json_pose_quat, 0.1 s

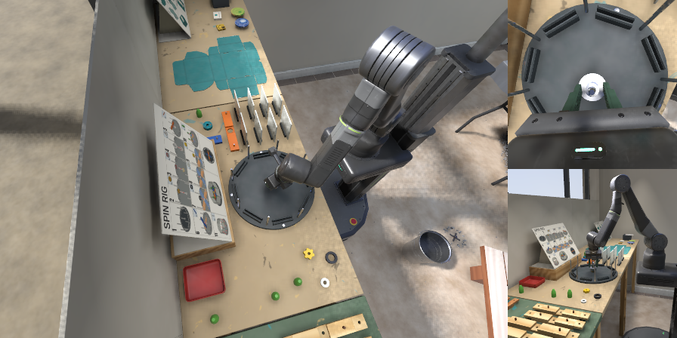R 476 49 66, 10 -30 -95, -95 -31 0, 40. Base. Camera 692 405 917, -17 -45 -88, -95 31 2
{"arm": {"position": [0.476, 0.049, 0.066], "rotation": [0.093, 0.798, -0.581, 0.129], "gripper": 0.040}, "base": [0.000, 0.000, 0.000]}

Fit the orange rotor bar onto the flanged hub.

{"arm": {"position": [0.476, 0.048, 0.070], "rotation": [0.092, 0.798, -0.581, 0.129]}}
